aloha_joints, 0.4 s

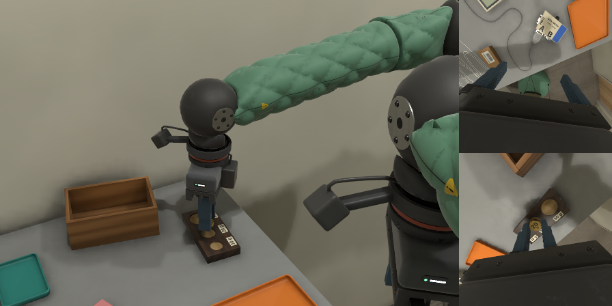R joints 93 32 -98 73 -87 83 -139, 966 -198 48, 3 0 -100, 0 -100 0, 23. L joints 102 43 -87 111 102 -97 68, 707 142 235, 0 0 -100, 0 -100 0, 110. Torso joints 500. Camera 803 497 619, 15 -84 -53, -98 -18 1
[1.783, 0.758, -1.519, 1.934, 1.778, -1.698, 1.193, 1.00, 1.628, 0.556, -1.714, 1.279, -1.522, 1.444, -2.420, 0.21, 0.500]

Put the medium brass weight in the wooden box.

[1.782, 0.757, -1.519, 1.933, 1.778, -1.698, 1.192, 1.00, 1.657, 0.469, -1.686, 1.068, -1.492, 1.506, -2.545, 0.00, 0.500]
